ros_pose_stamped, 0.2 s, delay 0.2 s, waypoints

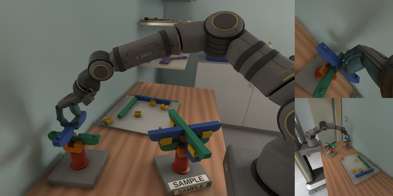R 635 -24 190, 2 0 -100, 99 16 2, 15, tips 13 25 104, 18 52 106, 3 53 105. Base. Camera 292 347 492, 24 -88 -42, -96 -27 2
pose: {position: {x: 0.6350, y: -0.0238, z: 0.1896}, orientation: {x: 0.647, y: 0.763, z: 0.005, w: 0.009}}
gripper: {position: 0.0149}
thumb: {thumb_x: 0.0132, thumb_y: 0.0250, thumb_z: 0.1041}
index: {index_x: 0.0184, index_y: 0.0523, index_z: 0.1055}
middle: {middle_x: 0.0034, middle_y: 0.0529, middle_z: 0.1054}
base: {forward: 0.0000, left: 0.0000, turn_left: 0.000}

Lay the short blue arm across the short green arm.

pose: {position: {x: 0.6343, y: -0.0254, z: 0.1653}, orientation: {x: 0.647, y: 0.763, z: 0.000, w: 0.005}}
gripper: {position: 0.0000}
thumb: {thumb_x: 0.0149, thumb_y: 0.0402, thumb_z: 0.0988}
index: {index_x: 0.0175, index_y: 0.0417, index_z: 0.1021}
middle: {middle_x: 0.0034, middle_y: 0.0477, middle_z: 0.1031}
